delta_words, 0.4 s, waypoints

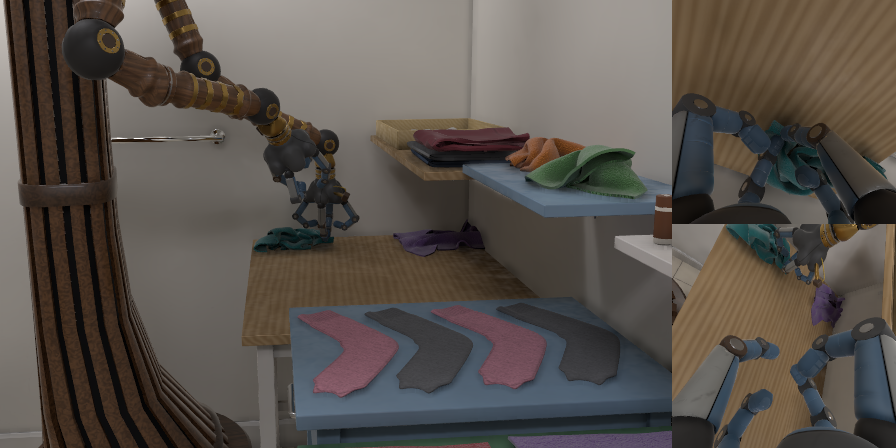R -71 285 1876, 34 72 61, 94 -19 -30, 30, tips 0 -23 175, 34 0 132, 0 27 179, -34 0 133. L -39 498 2242, -1 100 7, -20 7 -98, 1, tips 0 7 177, 34 0 132, 0 -14 180, -34 0 132. Camera 1282, 0 20 98, 100 1 0

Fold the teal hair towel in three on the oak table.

R right 0 close 2t500503498i500500500m500500500r500500500 L right 4 up 38 near 12 tipnear 1 ccw 2 tipright 2 close 1t500496498i500500500m501508496r500500501
